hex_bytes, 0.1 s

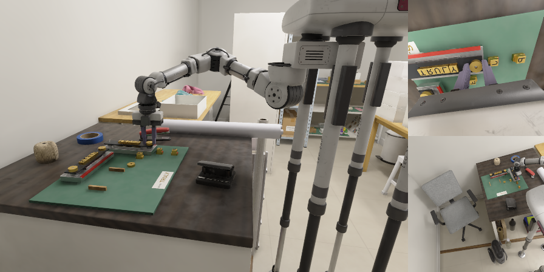R -217 346 918, -1 100 0, 100 1 -5, 27. Base. Camera 404, 0 33 94, 100 -1 0

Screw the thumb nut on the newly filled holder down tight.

8008008007FB80683E9E9800800800
